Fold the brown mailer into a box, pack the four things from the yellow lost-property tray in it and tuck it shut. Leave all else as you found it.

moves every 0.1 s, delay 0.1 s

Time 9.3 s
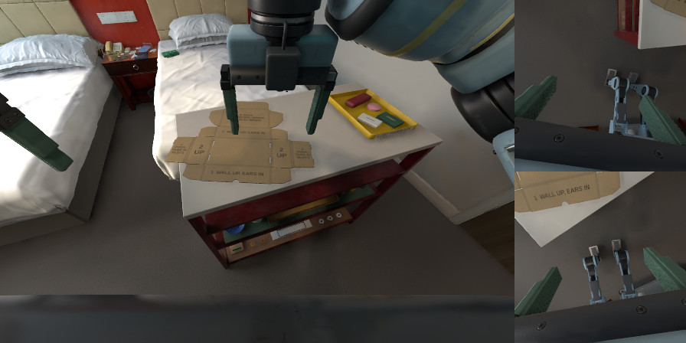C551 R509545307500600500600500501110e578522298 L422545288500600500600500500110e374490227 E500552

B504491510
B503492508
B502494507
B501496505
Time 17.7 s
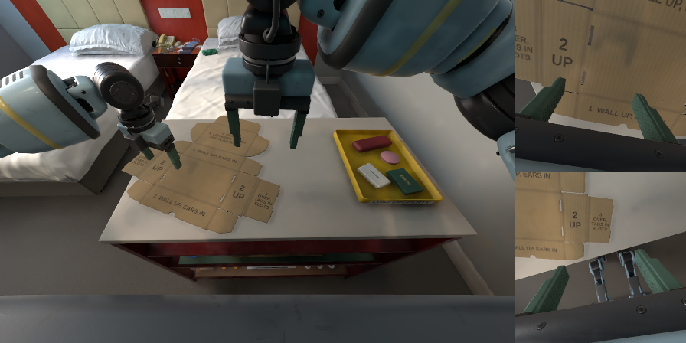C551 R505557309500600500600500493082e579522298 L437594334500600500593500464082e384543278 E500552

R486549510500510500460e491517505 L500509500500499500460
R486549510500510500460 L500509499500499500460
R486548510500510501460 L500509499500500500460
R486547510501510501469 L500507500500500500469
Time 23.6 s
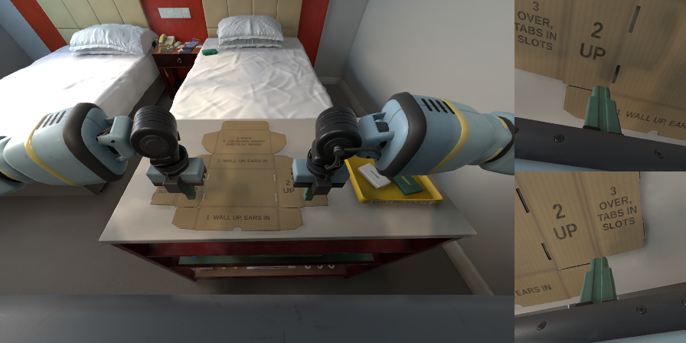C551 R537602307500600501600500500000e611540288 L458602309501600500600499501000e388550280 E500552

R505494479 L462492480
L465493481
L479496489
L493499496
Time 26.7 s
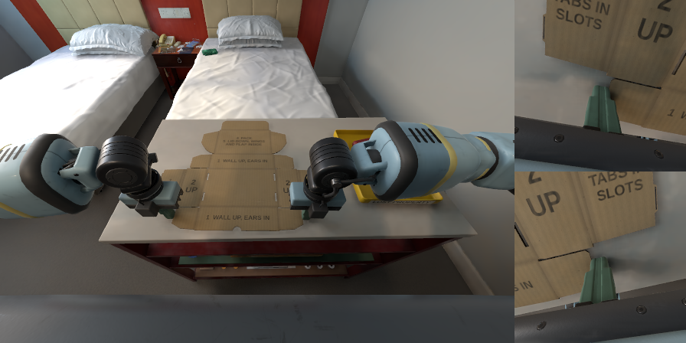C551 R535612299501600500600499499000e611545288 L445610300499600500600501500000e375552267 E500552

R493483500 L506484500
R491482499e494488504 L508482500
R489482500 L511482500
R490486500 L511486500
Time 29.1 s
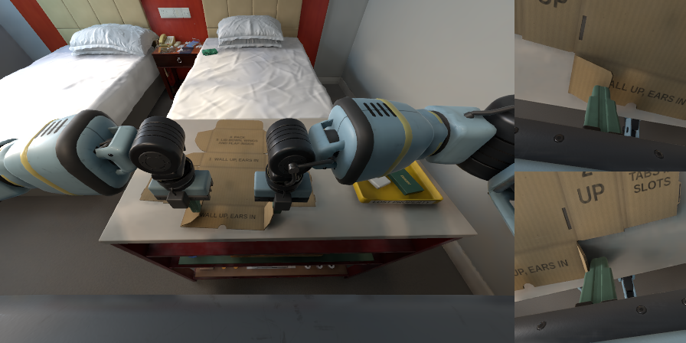C551 R515603300500600500600500499000e592540296 L466601300500600500600500499000e390550282 E500552

R489514500 L510513500
R492518500 L508514500
R495519500 L506513500
R497511501 L503510500
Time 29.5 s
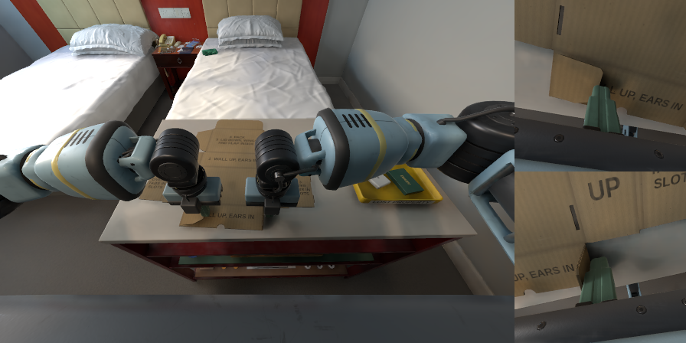C551 R510609299500600500600500499000e587543298 L470607300500600500600500499000e394554284 E500552

R498506500 L501507499
R500501500 L501504499
R503492501 L498497499
R506484501 L495488500e494490498
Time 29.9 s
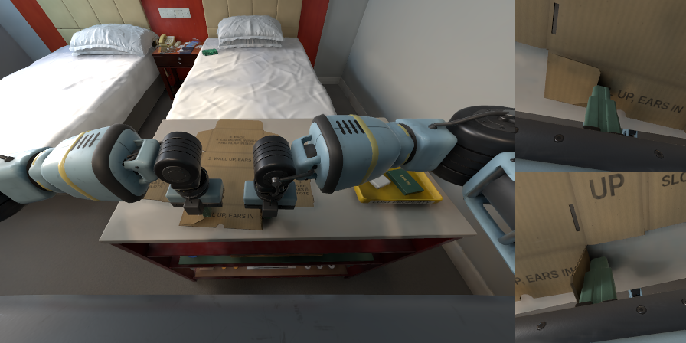C551 R510611300500600500600500499000e586544298 L471608301500600501600500500000e394555285 E500552

R512479499 L488481500
R519480499 L480480501
R530482505 L471483506
R535486510 L466486510
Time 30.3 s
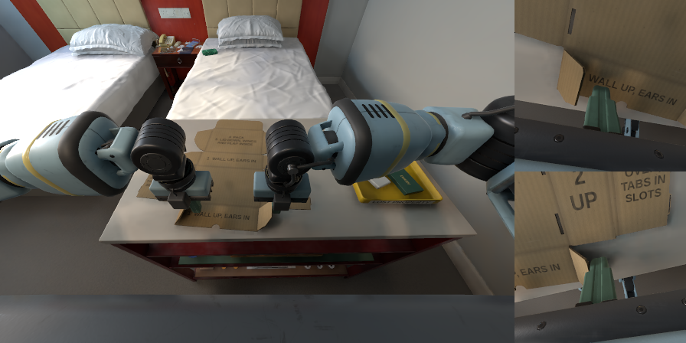C551 R517602300500600501600500499000e592540297 L464601301501600501600499499000e390550282 E500552

R524492507 L477492508
R508498502 L492497503
hold
hold
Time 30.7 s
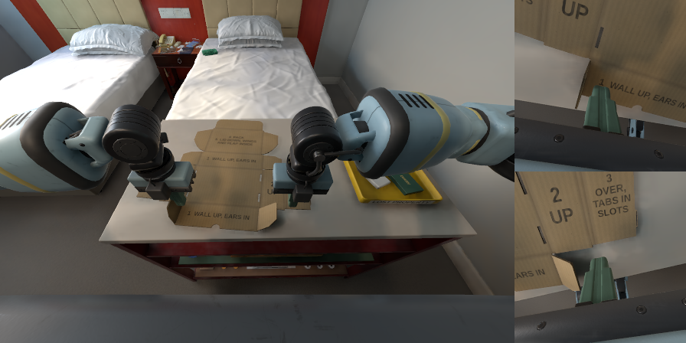C551 R525599302500600500600500499000e602538293 L456598303501600500600499499000e383548277 E500552

hold
hold
hold
R503505522 L492504518
R506510545 L484508536
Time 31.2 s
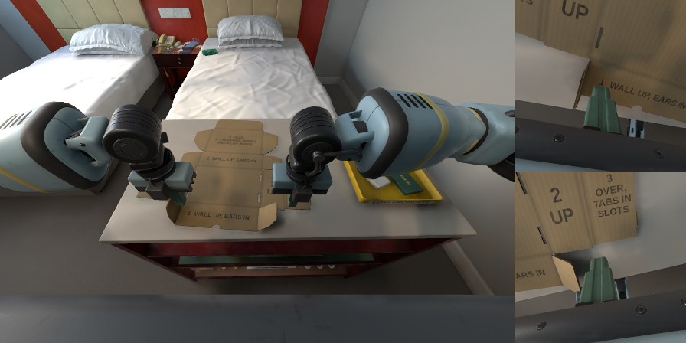C551 R525599302500600500600500499000e601538293 L456598303500600500600500499000e383548277 E500552

R508512553e494504503 L481511543
R507511552500501500500e491503504 L482510543e505500505
R507510551e487505505 L481509542e507498507
R507510551e484506506 L481508542501501500500
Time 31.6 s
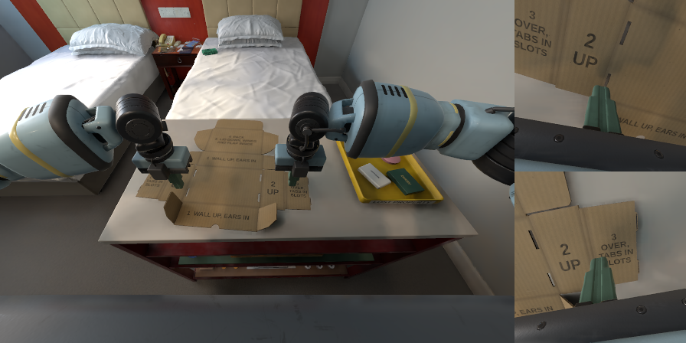C551 R528604323500600500600500498000e599540294 L449601321500600500600500499000e384549277 E500552

R508512552 L481510542
R507512548 L482510542
R504514530 L482509542
R501515511 L483509540
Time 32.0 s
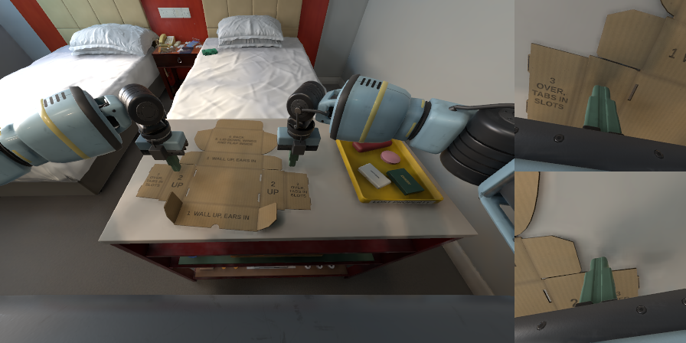C551 R531609345500600500600500498000e590543297 L441605339501600500600499498000e389549281 E500552

R500510501 L490512524
L497515508
L500510501
hold
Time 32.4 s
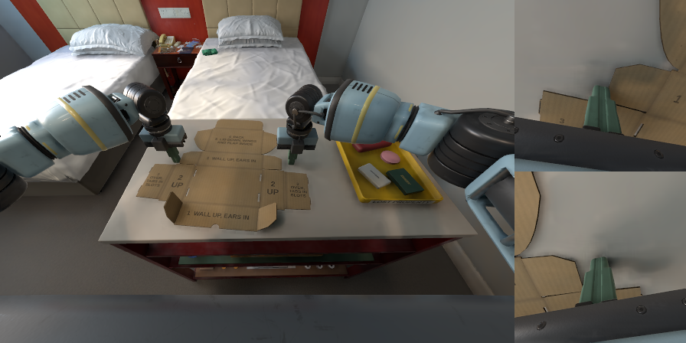C551 R531612348500600501600500498000e588545298 L436610351501600500600499498000e394552285 E500552

R499503500
hold
R499502500 L500506500
R499495500 L500500500
R498489499499501500500 L499493501500501501500
R494489493500504500500 L495492506500504501500
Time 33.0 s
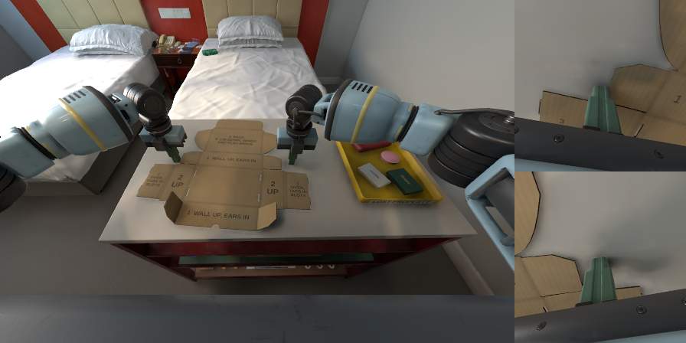C551 R531612348500600500600500498000e588545298 L436609351501600500600499498000e394552285 E500552

R491497487500507500500 L492497510500507500500
R494507491 L495507508500505500500e504499502
R498514498 L499513503
R499511500 L500510500
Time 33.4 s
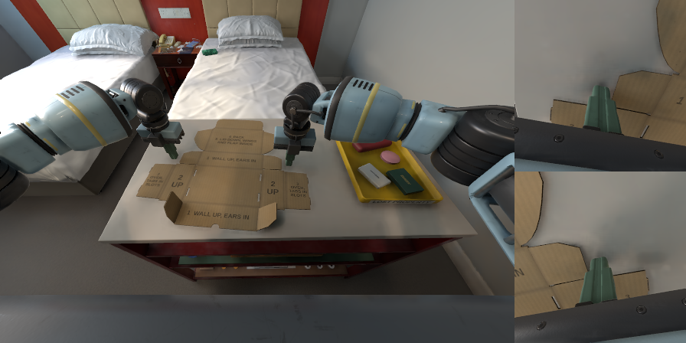C551 R528610345500600500600500491000e589544298 L434609354500600500600500491000e395551286 E500552

hold
hold
R498501500 L502502499
R495500500 L504500498
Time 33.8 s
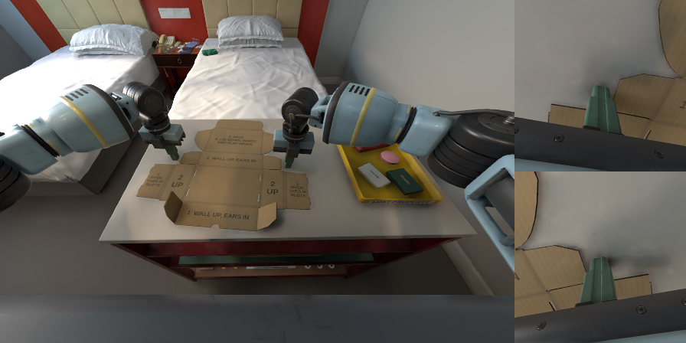C551 R528612345500600500600500491000e588546298 L434610354500600501600500491000e395551286 E500552

R492500500 L507500498
R492500501 L508500498
R495500501 L506500499
R498500500
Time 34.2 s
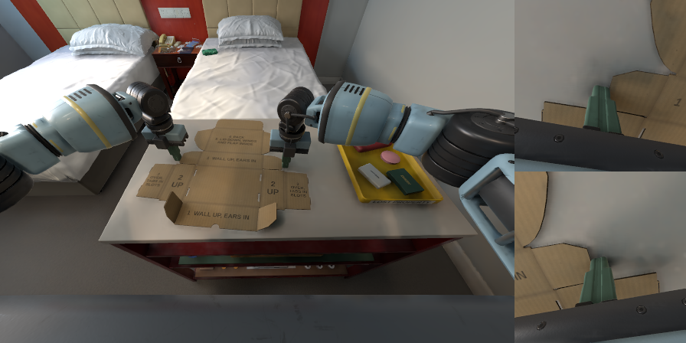C551 R526612345501600500600499491000e586546298 L436610353500600500600500491000e396551286 E500552

hold
hold
R497494500 L502494500
R496488500 L503488500
R494483500 L505483500
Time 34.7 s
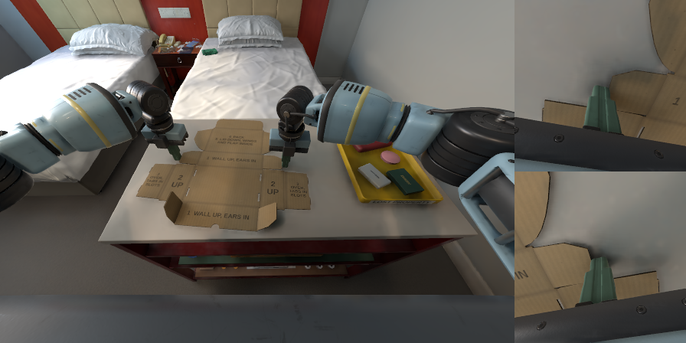C551 R525612345501600500600499491000e586545298 L436609353500600500600500491000e396551286 E500552

R492482500 L508482500
R490482500 L510483499
R491486500 L510487499
R499501500 L502501500
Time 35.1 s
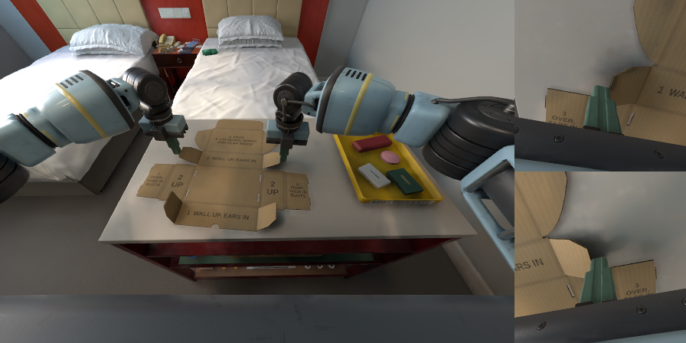C551 R523604345501600500600499491000e584542299 L439601353499600500600501492000e397548287 E500552

R508516500 L493516501
R510523500 L490523501
R506520500 L493520500e497506497
R500511500 L499511499e499501499
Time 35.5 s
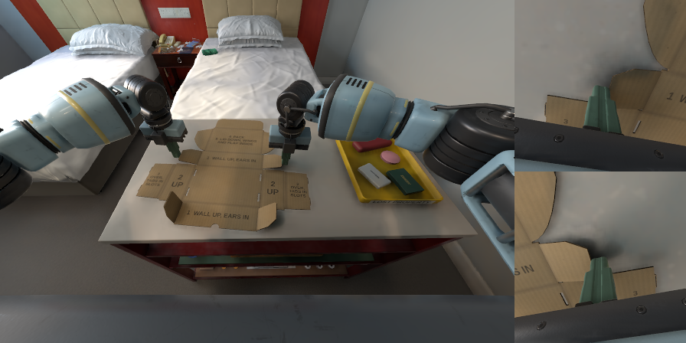C551 R525610345500600500600500491000e586544298 L436607353500600500600500491000e396550287 E500552

R495500500 L504500500
R492488500 L509488500
R488479501 L513480499
R483478501 L517479499
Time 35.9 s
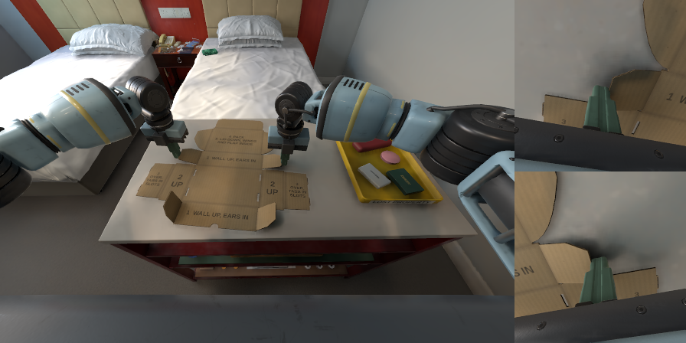C551 R524608345501600500600499491000e585544298 L437606353499600500600501492000e397549287 E500552

R481482501 L520482499
R480488501 L521488499
R480492501 L521493499
R482495502 L518495499
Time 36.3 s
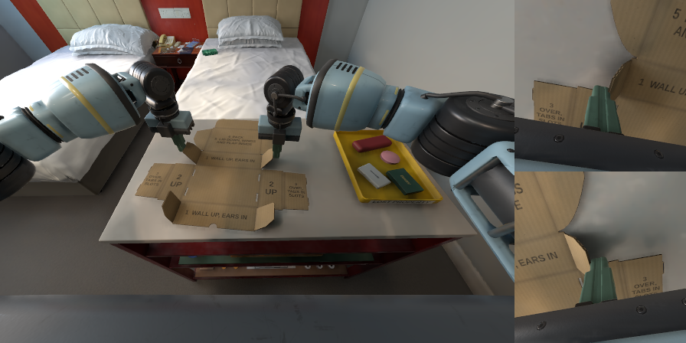C551 R516601346501600500600499491000e579540300 L445599352500600500600500491000e399546289 E500552

R484496502 L516495499
R484498501 L515498498
R483500502500500501500 L516501498500500499500
R483505502500500502500 L517504499500500498500
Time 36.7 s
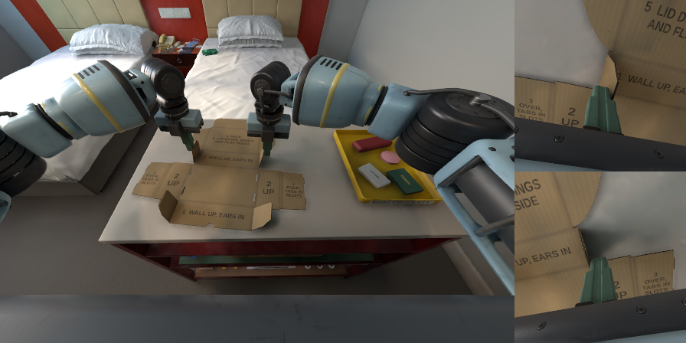C551 R510599346500600500600499491000e572540300 L451597352500600500600500491000e403546291 E500552

R483508502501500504500 L518507499500500496500
R484511502501500505500 L517510499500500495500e505505502
R485513501501500505500 L515513499499500495500e504505501
R488516501501500504500 L512516499499500495500
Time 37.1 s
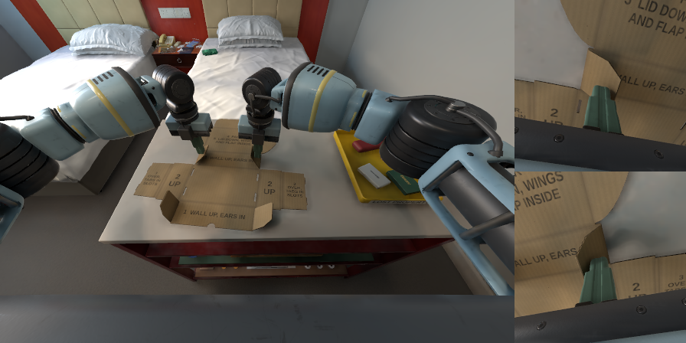C551 R502603347494600501599506491000e567542301 L459601351506600500599494491000e406548292 E500552

R491518501500500504500 L509518499500500496500
R494516501500500503500 L506516499
R497513501 L503513499500500499500
R499508500 L501507500
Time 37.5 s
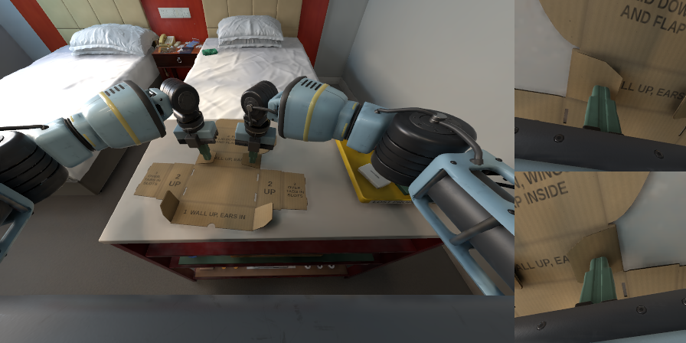C551 R498610347489599501599511491000e565547300 L463608351510599500599490491000e407552292 E500552

R501501500 L500502500
R503492500500500498500 L497494500500500502500
R508483499499500496500 L492484501500500504500
R515478498499500494500 L484478502500500506500
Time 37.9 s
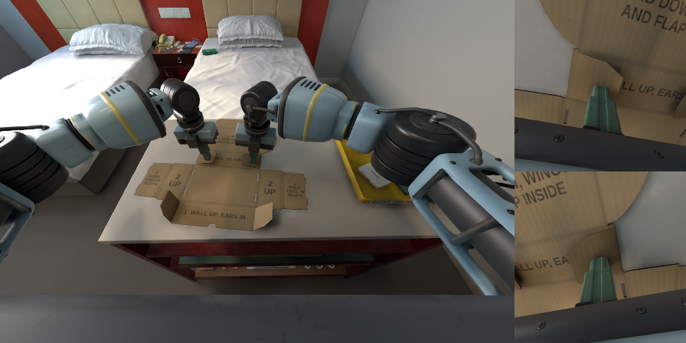C551 R499608347491600501599509491000e565547300 L462606351509600500599491491000e407552292 E500552

R522477498500500494500e512480501 L477477502500500507500
R527472497500500495500 L473473502500500505500
R527470497499500497500 L475470502500500503500
R517480498 L485479501
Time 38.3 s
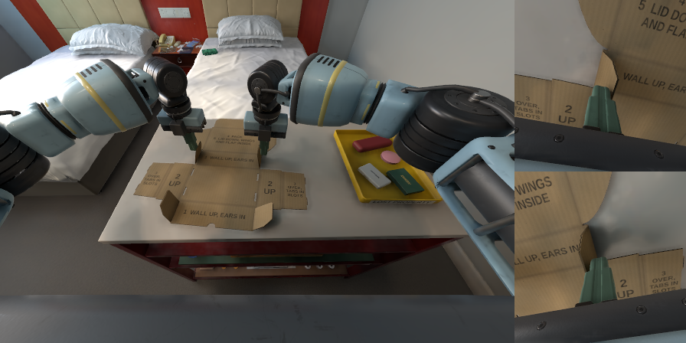C551 R509597346499600501600501491000e571539300 L452595352501600500600499491000e404546291 E500552

hold
L499500501
hold
L500500500
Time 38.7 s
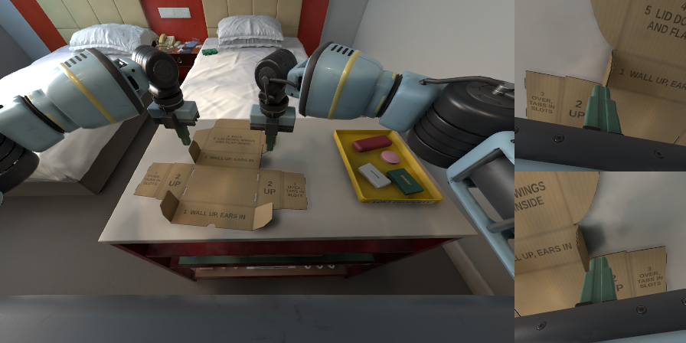C551 R512594346500600500600500491000e575536300 L450591352500600500600500491000e402544291 E500552

hold
hold
R503503485 L514500486e497497498
R506506469 L527501470
R508507463 L522506459
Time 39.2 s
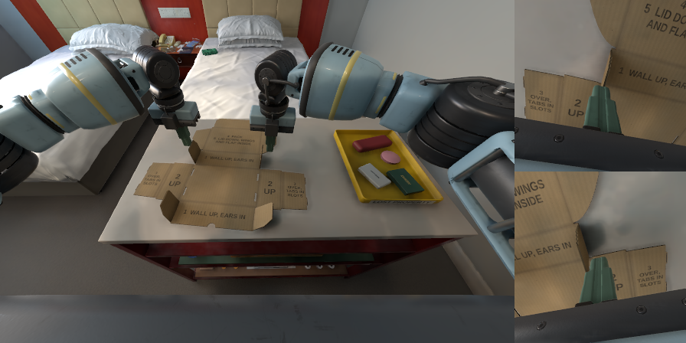C551 R512594343500600500600500491000e577536300 L452591349500600500600500491000e402543290 E500552

R507507464 L508513456
R506507464500500499500 L499517456
R507508463 L497518454e477508484
R508508463 L497518454e477507483
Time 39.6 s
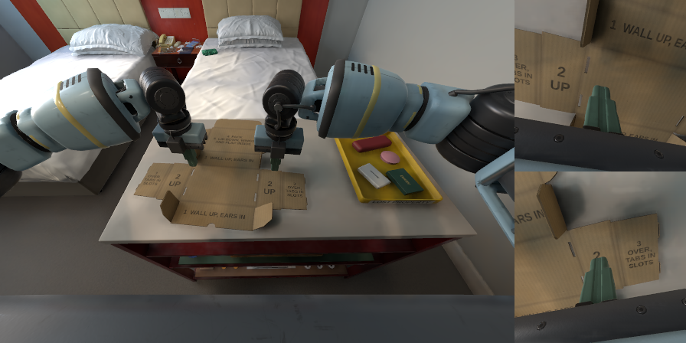C551 R515597327500600500600500491000e587537298 L457596331500600501600500491000e394547286 E500552

R507508464 L497518454e479508483
R503508464 L496518455e481509483
R500508464 L496518458e484509484
R496509465 L497518474e491508490
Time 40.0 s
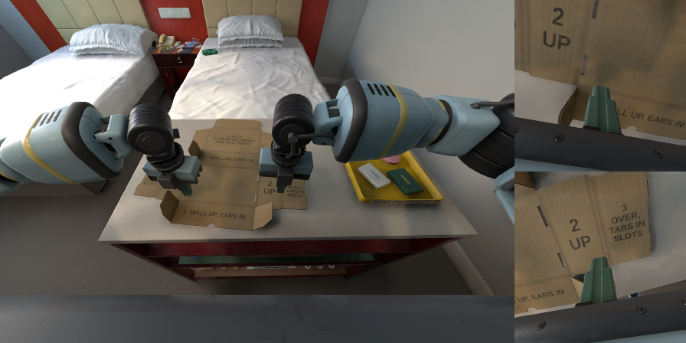C551 R518601311500600500600500491000e594538296 L456604311500600501600500491000e385550278 E500552

R491509467 L499518491
R486503481500501500500 L500512500
R482496496
R481493502
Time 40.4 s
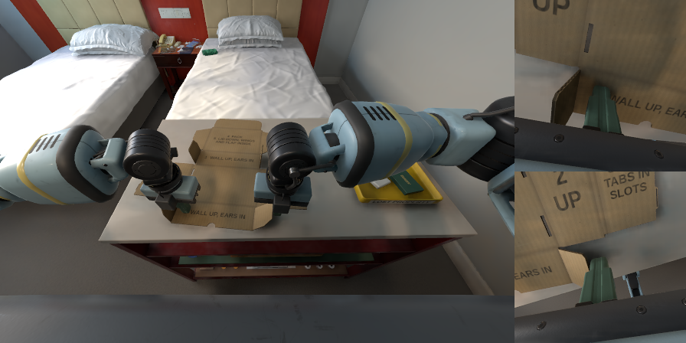C551 R515603298500600501600500491000e592540297 L455610304500600501600500491000e383553276 E500552

R481494503
R483493503
R484495503
R484498503
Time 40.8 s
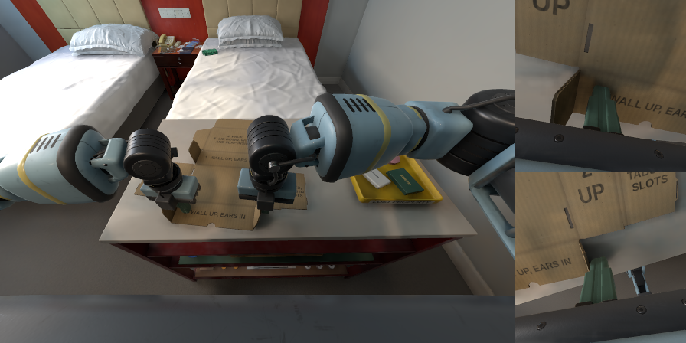C551 R507600299500600500600500490000e584539299 L455610304500600500600500491000e383553276 E500552

R484500503
R483503503500500502500
R482507503500500504500
R484511503500500505500
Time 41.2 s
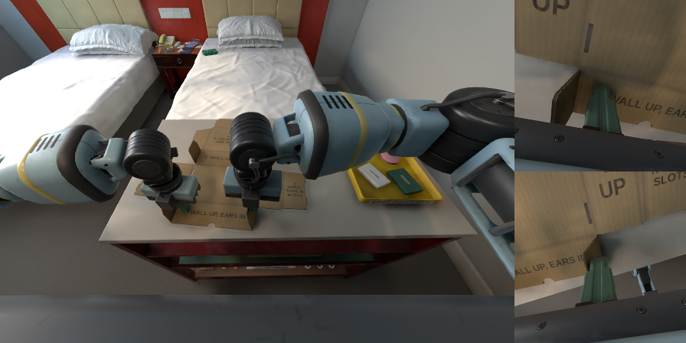C551 R500600300499600500600501490000e578539300 L455610304500600500600500491000e383553276 E500552

R485514502500500505500e494507501
R488516502501500505500e496508500
R491516502501500504500
R494516501
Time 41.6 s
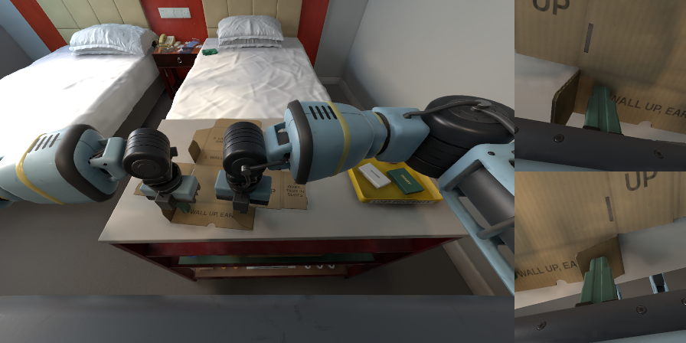C551 R494604300493600501599507490000e575543300 L455609304500600500600500491000e383552276 E500552

R497515501500500501500
R499510501
R501507501 L502505500
R507508501500499500500 L508505499500499500500
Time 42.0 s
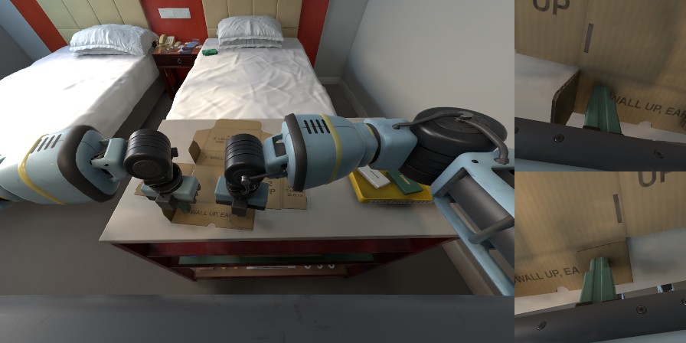C551 R492610301489599501599511490000e574546300 L455610305500600501600500491000e383553276 E500552

R514508501500497499500 L515505497499497500500
R520508501499497499500 L520505496499497499500
R521508501499497499500 L521505496499497499500
R521508501500496498500 L521505496499497499500
